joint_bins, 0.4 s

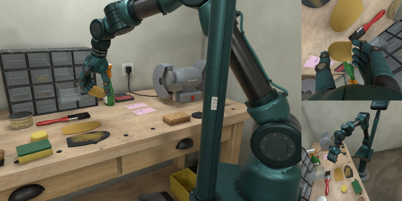R joints -78 27 87 6 43 -26, 196 659 162, 17 37 -91, -16 92 34, 66, tips 0 -75 145, 35 9 146, 12 9 146, -12 9 147, -35 8 147. Camera -588 191 379, 92 25 -30, 26 -96 0

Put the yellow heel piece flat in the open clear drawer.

114 143 84 167 128 177 104 128 127 128 128 128 128 128 128 128 128 128 128 128 128 128
